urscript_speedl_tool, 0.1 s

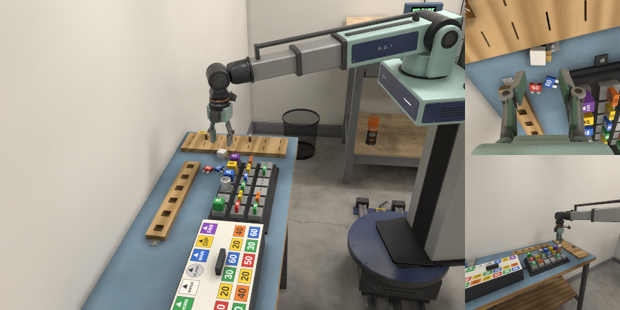R -80 686 1155, -3 100 1, 92 3 -40, 48. Base. Camera 1588, -3 54 84, 100 6 0

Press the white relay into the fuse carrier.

speedl(in_tool([-0.006, -0.007, 0.045, 0.00, 0.00, 0.00]), a=5)
rq_move(127)
set_base([0.000, 0.000, 0.00])
